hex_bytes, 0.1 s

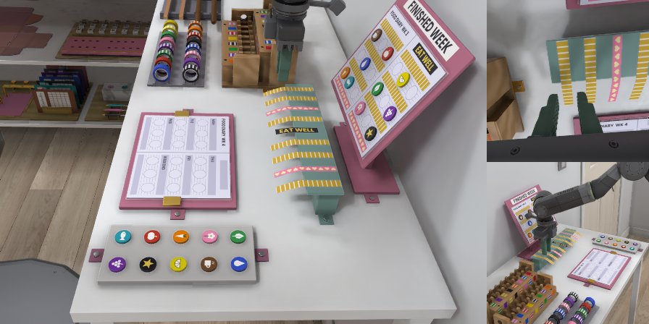R 101 452 802, 0 100 0, 3 0 -100, 23. Camera 564, 3 66 75, 100 -5 0

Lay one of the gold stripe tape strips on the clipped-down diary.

8007FC85F800800800CB2
